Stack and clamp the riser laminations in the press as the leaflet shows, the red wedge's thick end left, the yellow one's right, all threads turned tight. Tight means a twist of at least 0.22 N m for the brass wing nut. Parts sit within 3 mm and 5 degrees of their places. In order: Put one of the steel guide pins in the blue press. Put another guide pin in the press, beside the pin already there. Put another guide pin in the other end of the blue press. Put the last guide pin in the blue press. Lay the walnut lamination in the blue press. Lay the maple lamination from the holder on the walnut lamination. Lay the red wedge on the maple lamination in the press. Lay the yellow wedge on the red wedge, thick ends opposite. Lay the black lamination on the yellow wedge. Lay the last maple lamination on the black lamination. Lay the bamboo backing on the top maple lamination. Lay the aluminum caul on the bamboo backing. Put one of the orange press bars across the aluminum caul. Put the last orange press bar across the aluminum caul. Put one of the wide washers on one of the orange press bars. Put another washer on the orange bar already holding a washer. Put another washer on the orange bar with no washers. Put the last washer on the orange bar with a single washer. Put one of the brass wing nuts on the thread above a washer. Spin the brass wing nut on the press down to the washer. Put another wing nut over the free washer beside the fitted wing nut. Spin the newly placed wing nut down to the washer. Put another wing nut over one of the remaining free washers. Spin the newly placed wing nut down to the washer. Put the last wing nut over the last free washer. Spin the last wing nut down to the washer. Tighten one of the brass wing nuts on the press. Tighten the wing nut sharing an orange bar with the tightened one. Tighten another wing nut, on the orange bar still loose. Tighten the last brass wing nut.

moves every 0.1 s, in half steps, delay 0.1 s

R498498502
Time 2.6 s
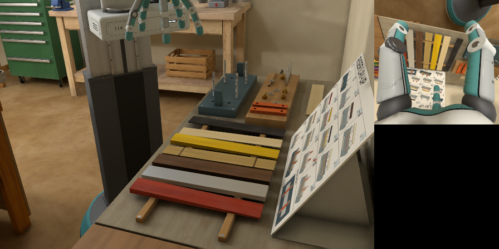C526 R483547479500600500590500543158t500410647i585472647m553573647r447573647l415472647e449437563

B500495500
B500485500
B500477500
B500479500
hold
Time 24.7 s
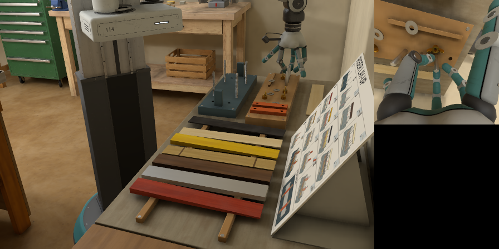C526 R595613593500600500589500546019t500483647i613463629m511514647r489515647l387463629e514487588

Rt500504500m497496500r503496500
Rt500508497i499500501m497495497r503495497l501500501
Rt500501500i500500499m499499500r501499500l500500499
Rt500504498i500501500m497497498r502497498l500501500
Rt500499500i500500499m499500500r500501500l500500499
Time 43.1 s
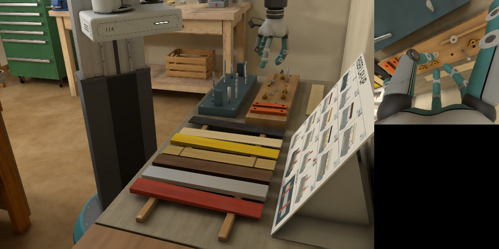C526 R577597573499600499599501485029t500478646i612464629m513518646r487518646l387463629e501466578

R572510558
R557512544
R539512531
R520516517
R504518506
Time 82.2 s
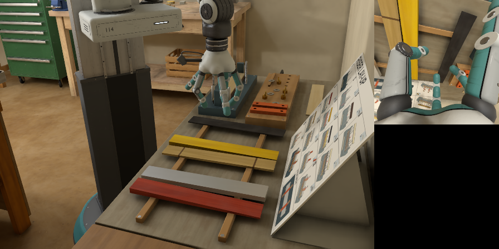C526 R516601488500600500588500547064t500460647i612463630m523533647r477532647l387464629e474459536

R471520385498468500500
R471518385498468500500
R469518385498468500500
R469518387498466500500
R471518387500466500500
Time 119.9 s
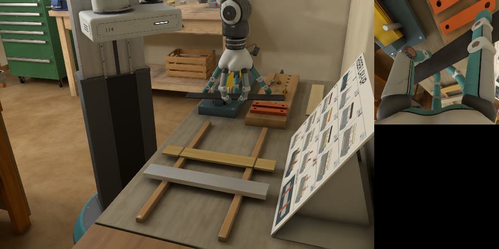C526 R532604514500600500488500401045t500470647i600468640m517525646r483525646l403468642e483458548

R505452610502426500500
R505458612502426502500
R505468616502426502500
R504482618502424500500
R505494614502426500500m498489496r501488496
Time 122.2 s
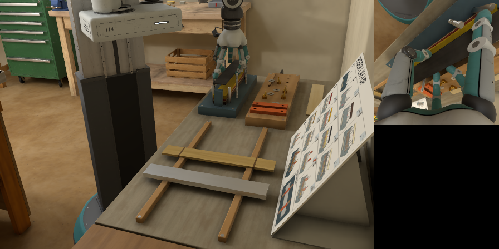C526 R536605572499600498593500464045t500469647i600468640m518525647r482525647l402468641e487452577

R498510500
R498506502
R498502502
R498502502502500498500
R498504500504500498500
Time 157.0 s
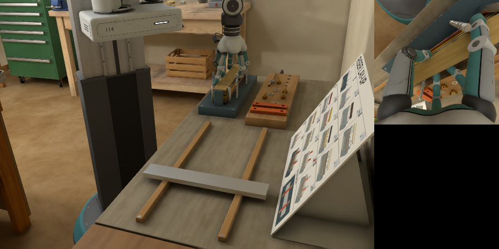C526 R536610572499600499594500465046t500470647i594468643m518525647r481525647l404468643e491456577

R498500500m502486495
hold
hold
Rt500511495i499501500m501490497r499491497l498500499
Rt500504498i500501500m500497499r500497499l499500499
Rt500499500i500501500m500500501r500501500l499500500
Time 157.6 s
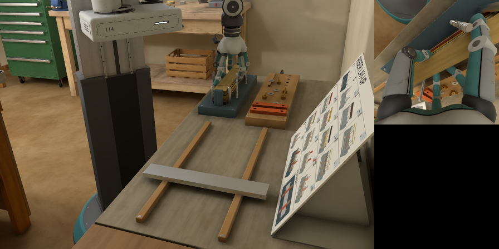C526 R536610572499600499594500465046t500469647i594468643m518525646r481526646l404467642e491456577

Ri500501501m501501500r499501500l501501501
Rt500499500
Rm501500500r499500500
Rt500497500i502500499m502502500r498502500l500501500
Rt500494500i509498494m505505500r495505500l492498495
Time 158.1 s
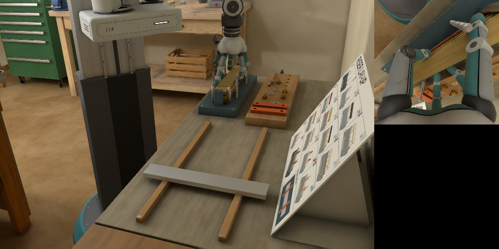C526 R536610572499600499594500465050t500467647i594468643m519528647r481527647l404468643e491456577

Rt500493500i510498493m506506499r495506500l491498494
Ri514497489m503504500r497504500l490497493
Ri511497491r499501500l492498494
Ri509498493
R498496502i505498496m500499500l496499496
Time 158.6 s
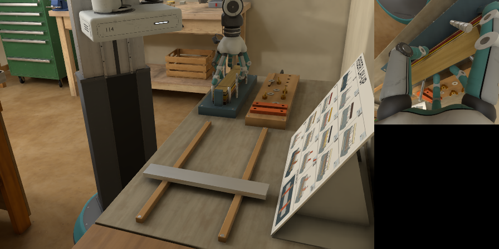C526 R536610572499600499594500465064t500460647i610464632m524533647r476532647l393465634e491456577

R498484502l496499496
R496468498i501500499
R494448486500496498500l494498495
R491438472500490500500
R486436444500482500500i502499498
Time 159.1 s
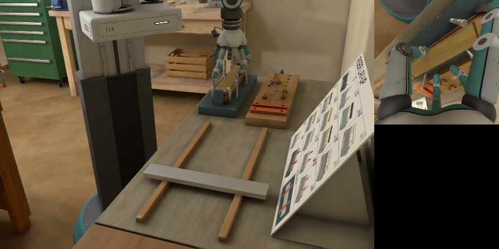C526 R536602570500600499594499467064t500460647i611464631m524532647r476532647l392465634e486452577

R480442417500474500500
R477464397500468500500l497499497
R475488385500466502500i501500499
R476504381498464502500
R475512383498462500500
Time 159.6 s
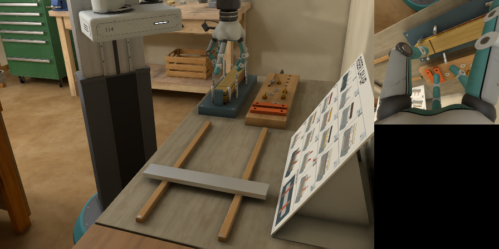C526 R530593542500600500600500497064t500460647i613463629m524532647r476532647l389464631e475447565

R473518385498464500500
R475520383498464500500
R475522383498464500500
R473524383498464500500
R473524385498464500500
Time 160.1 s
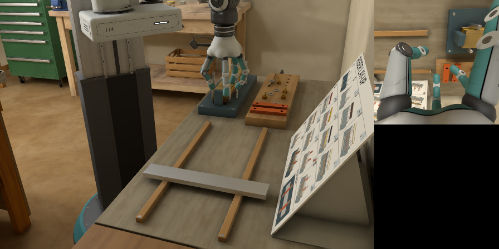C526 R523598510501600500595499532064t500460647i613463629m524532647r476532647l389464631e476453548

R473522385498464502500
R473522385498464502500
R475522385498464500500
R475522385498464500500
R473522385498464500500
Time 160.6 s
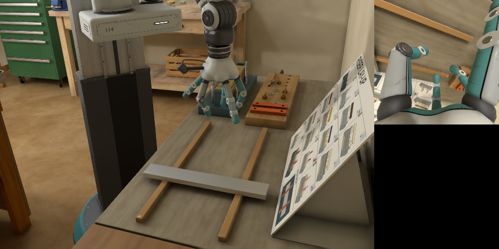C526 R517604481500600500581500559064t500460647i613463629m524532647r476532647l389464631e475462533

R473522385498464500500
R473522385498464500500
R473522387498464500500
R475522389498464498500
R477518397498466498500
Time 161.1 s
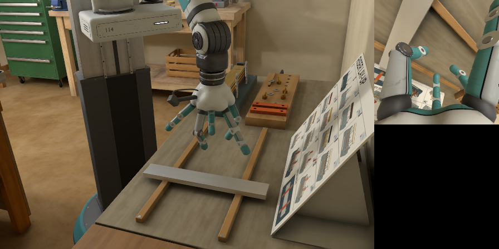C526 R511610450500600500555500583064t500460647i613463629m524532647r476532647l389464631e472478517

R479516409498472500500
R484516429498478500500
R487518452498484500500
R493518474498492500500
R496518492
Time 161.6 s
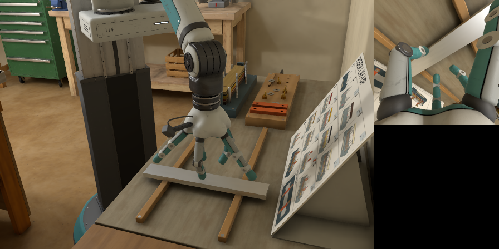C526 R507616430500600500536500593064t500460647i613463629m524532647r476532647l389464631e470495506

R498510500
hold
hold
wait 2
R490494504
R484492508
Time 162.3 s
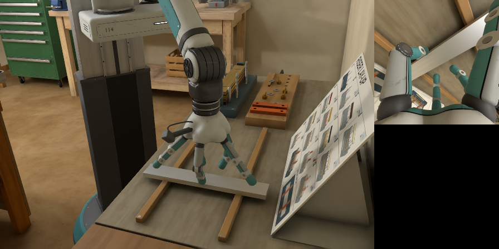C526 R506618429500600500536500593064t500460647i613463629m524532647r476532647l389464631e469497506

R484496508
R488502506
R492504504
hold
hold
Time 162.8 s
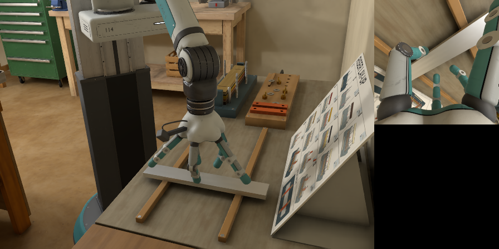C526 R504618430500600500536500593064t500460647i613463629m524532647r476532647l389464631e468495506

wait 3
R498502502t500502500m498498500r502498500l499500498
R496510502t500503499i499500500m498498499r502498499
R496516502t500511496i496501503m494492497r506492497l501500500
R498520502500502500500t500502500i500499500m498498500r501498500l497499497
R498518502t500506499i499500501m496495499r504495499l497499497
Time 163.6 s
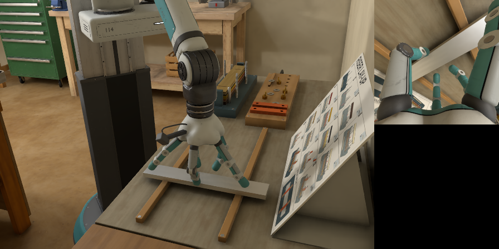C526 R503620430500600500536500593057t500464646i611464630m522530646r478530646l391465633e469497505

R498516502t500496502i502499499m501502501r498502501l495498495
R498508500r499502501l496499496
Rt500496501
Rt500498501
R498498502t500501500m500500501r501499500
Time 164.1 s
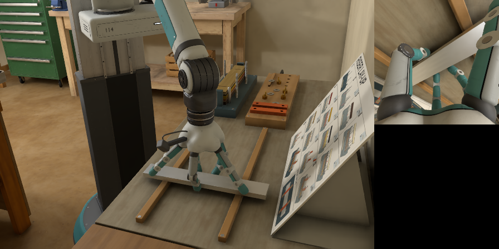C526 R503624430500600500537500593056t500463646i613463629m521529646r479529647l391465633e469500505

Rt500506500m497496501r503496500
Rt500509500m495493500r505493500
Rt500511500m494491500r506491500
Rt500503499m499498499r501499499
Rt500511494i496502503m495492495r505492495l498499498
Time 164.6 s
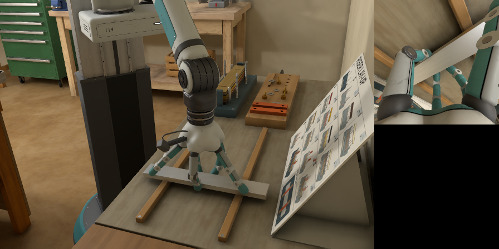C526 R503624430500600500537500593046t500468648i613463629m518525648r482525648l391465633e469500505

Rt500521488i494502505m490485490r510485490l501500501
Rt500525486i494502505m488482489r511483490l504501503
Ri494502505m490483491l505502504
Rt500525487i494502505m491481491r509482491l506502504
Ri494502505l506502504
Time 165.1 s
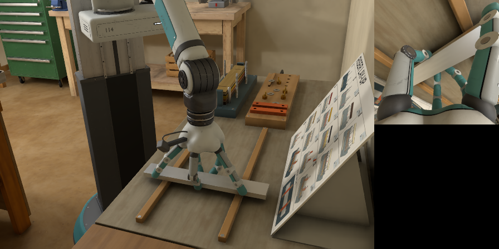C526 R503624430500600500537500593042t500470646i605466636m515524645r485524645l396466637e469500505

Ri494502504r508481491l506502504
Ri494502504m492480490l506502504
Ri494502504l506502504
Ri494503504r507480491l506502504
R498494502i494503504m493480490
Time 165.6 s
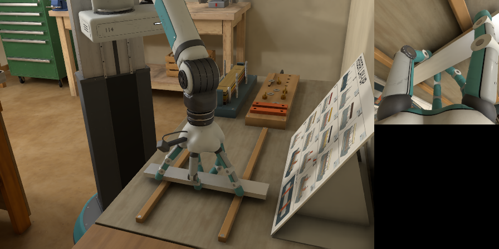C526 R503624430500600500537500593042t500470646i598467640m515524646r485524645l403467641e469500505

hold
hold
R498478500m494479490r506480490l501502501
R498460502
R498436504
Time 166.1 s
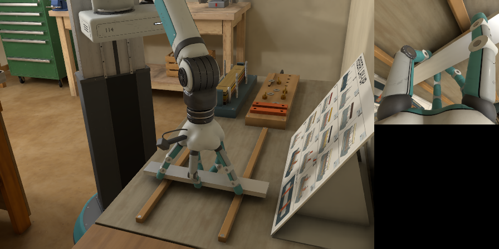C526 R503622430500600500537500593042t500470646i595468642m515524646r485524646l404467642e469499505

R500422514500502500500
R509428544500514500500
R518450583502526500500m495478490r505479490
R523466607502532500500
R525470613500536500500
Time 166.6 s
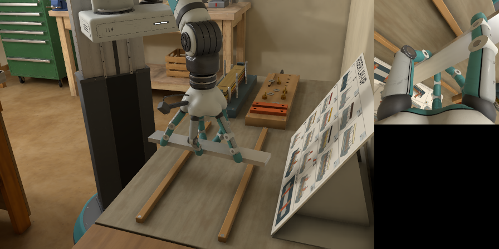C526 R506606443500600500549500587042t500469646i595468642m515524646r485524645l404467642e469482512

R523474615500536500500
R523474617502536500500
R525474617502536500500t500525487m496478491r504479491
R525474617502536500500
R525474617502536500500
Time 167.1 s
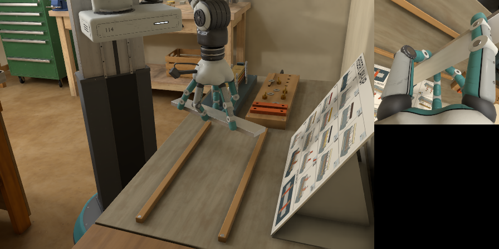C526 R514600475500600500576500566042t500469646i595468642m515524646r484524646l404467642e472464529

R525474615500536500500
R525474615500536500500
R523474615502536498500t500526486m497478490r504479491
R523476615502536498500
R525478617502536500500
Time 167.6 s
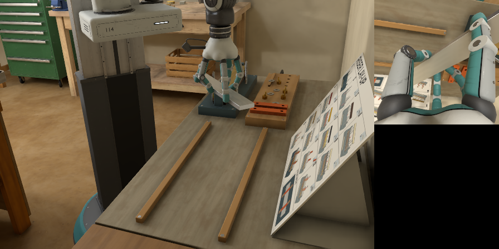C526 R522594510500600499595500532043t500470646i595468642m516524646r484524646l404467642e473450550

R527480617502538500500
R527484617502538500500t500525487m498477490r503479491
R525490617502536500500
R524494619502536500500
R524496619502536498500
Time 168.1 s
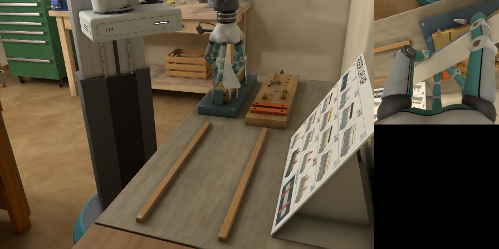C526 R529591542500600500600500497043t500469646i595468642m516524646r484524646l404467642e474446565

R527496617502536498500
R525496611502534500500m499477490r502479491
R523500599502532500500
R516512575502524500500
R511524548500514500500
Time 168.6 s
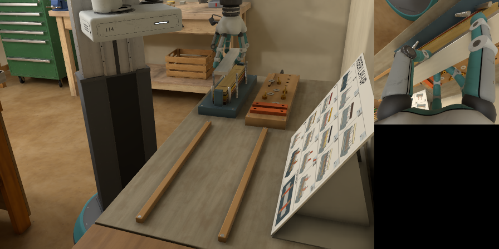C526 R535593569500600500595500468043t500469646i595467642m516524646r484524646l404467642e477446577

R505530522500506498500
R502532506502502498500
R498528500r501478491
R498522500
R498510500500500500500
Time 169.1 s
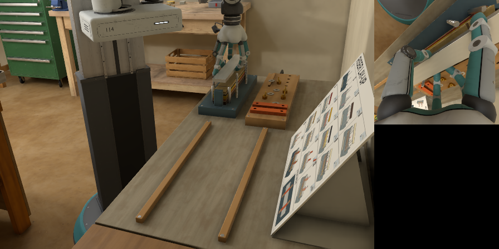C526 R536601572500600500594500465043t500469646i595467642m516524646r484524646l404467642e483450577

hold
Rm500477490r500479491
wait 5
Rm501477491
R498498500
hold
hold
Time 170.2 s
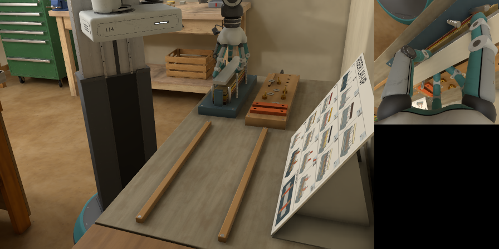C526 R536602572500600500594500465043t500469646i595467642m516524646r484524646l404467642e485451577

Rm502477491r499478492
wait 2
R496502500496500502500
R496508500492498504500
R498510500
R500506500498500500500
R498504502
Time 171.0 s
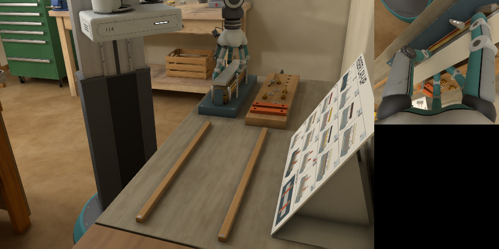C526 R536605572498600497594500465043t500469646i595467642m516524646r484524646l404467642e488453578

R498500504
R498500504502500498500
R498502502
R496502498504500498500m503477491r498478492
R498502498
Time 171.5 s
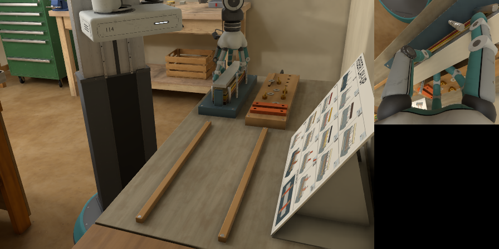C526 R536606573499600497594500465043t500469646i595467642m516524646r484524646l404467642e488453578

R498504498502500500500
R498504500502500500500
hold
R496498500
hold
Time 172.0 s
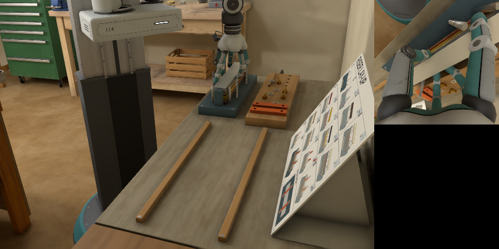C526 R536608572500600500594500465043t500469646i595467642m516524646r483524646l404467642e489454577

hold
hold
Rm504476491r497478491
R498498500
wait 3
R496500502t500520491i499502501m500483493r501485494l500502500
Rt500507497i499501500m500495498r500495498l500501500
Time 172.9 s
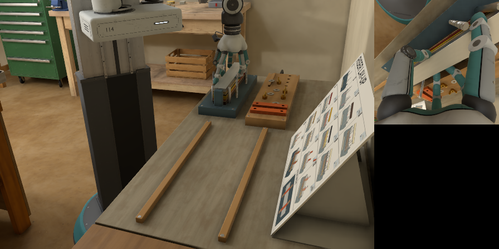C526 R536608572500600500594500465043t500469646i595467642m517523646r484523646l404466642e490455577

Rt500499500i499500500m501500500r499500500l500500501
R498500500i500501500m501500500r499500500
Rt500499500i500501501m502500500r499500500
Ri499501501m502500500r499500500l499500500
Rt500497500i500501501m503501500r497502500
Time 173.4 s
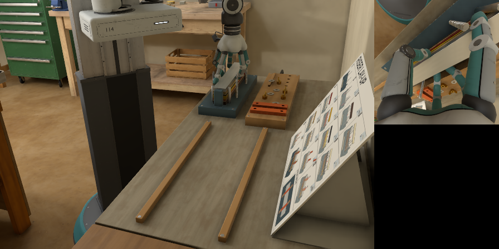C526 R536608572500600500594500465047t500467646i595466642m517526646r483526646l404466642e490455577

Rt500493500i503500498m506506500r494506500l490499493
R498498500t500492500i513498491m507508500r492507500l493500495
Rt500496500i515498488m505506500r495505500l487498490
Rm502503500
Ri507499494l492498493
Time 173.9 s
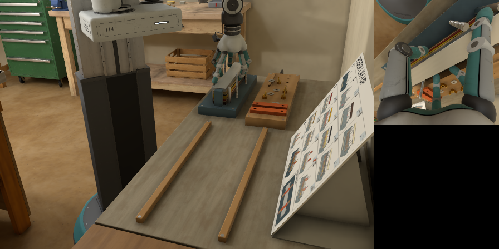C526 R536608572500600500594500465064t500459647i604466637m524533646r476532646l394465635e490455577

R498496500i504499496m500499500l495499496
R498484500i504498496
R498468498500498500500t500502500i508497493m499499500r501500500
R502454488500490500500t500505500m497497500r503497500
R509446472500478500500m497497500
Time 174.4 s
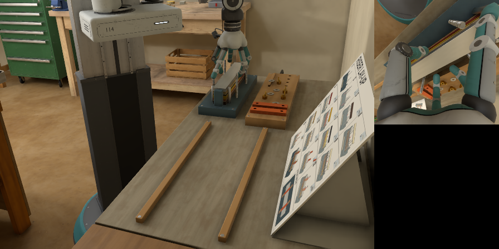C526 R536602571500600500595500468062t500462647i610464632m523532646r477532646l387463629e486451577

R522448445500456500500t500505500i503499497m497496500
R530456421500436500500t500505500m498496500r502497500
R537474405500426500500m498496500r502497500
R539492401500422500500t500502500m498497500
R539514399498418500500t500502500
